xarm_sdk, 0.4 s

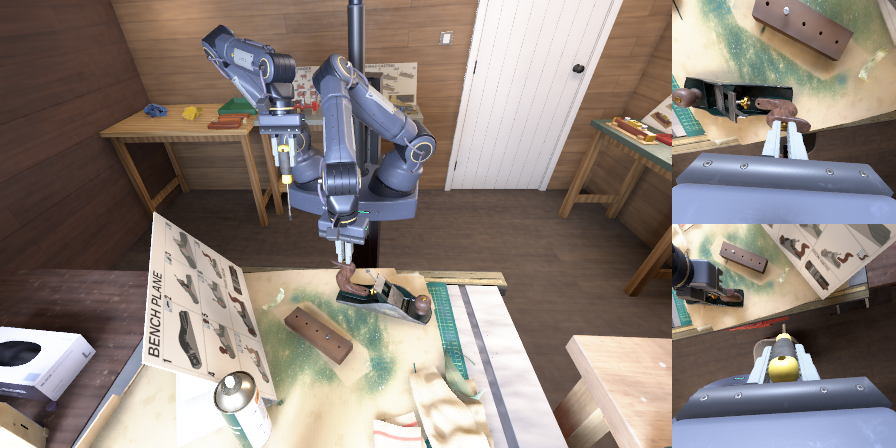R 328 -129 317, 25 4 -97, 4 -100 -3, 32. L 477 62 136, -1 0 -100, -11 -99 0, 9. Base. Camera 1038 204 670, -77 -22 -59, -24 97 -5
right.set_servo_cartesian([328.2, -128.9, 316.9, -178.2, -14.7, 1.6])
right.set_gripper_position(246)
left.set_servo_cartesian([477.0, 62.2, 135.9, 179.9, 0.5, -6.1])
left.set_gripper_position(72)
base.move(0.0, 0.0, 0.0)

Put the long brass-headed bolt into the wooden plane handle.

right.set_servo_cartesian([328.4, -129.0, 317.1, -178.1, -14.8, 1.6])
right.set_gripper_position(4)
left.set_servo_cartesian([477.0, 62.4, 137.2, 180.0, 0.5, -6.1])
left.set_gripper_position(188)
